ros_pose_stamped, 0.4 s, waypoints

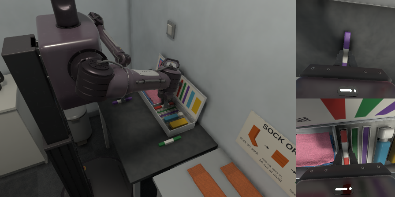R 500 51 38, 0 0 -100, -1 -100 0, 20. L 286 224 21, 0 0 -100, 0 -100 0, 16. Base. Camera 7 -695 847, 34 68 -65, 90 -43 3
right_pose: {position: {x: 0.4996, y: 0.0506, z: 0.0381}, orientation: {x: 1.000, y: -0.007, z: 0.000, w: 0.000}}
right_gripper: {position: 0.0201}
left_pose: {position: {x: 0.2863, y: 0.2242, z: 0.0212}, orientation: {x: 1.000, y: -0.002, z: -0.001, w: 0.001}}
left_gripper: {position: 0.0161}
base: {forward: 0.0000, left: 0.0000, turn_left: 0.000}

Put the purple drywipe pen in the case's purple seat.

right_pose: {position: {x: 0.4953, y: 0.0416, z: 0.0781}, orientation: {x: 1.000, y: -0.007, z: 0.001, w: -0.001}}
left_pose: {position: {x: 0.2863, y: 0.2242, z: 0.0512}, orientation: {x: 1.000, y: -0.002, z: 0.000, w: -0.004}}
left_gripper: {position: 0.0103}
base: {forward: -0.0002, left: 0.0006, turn_left: 0.000}
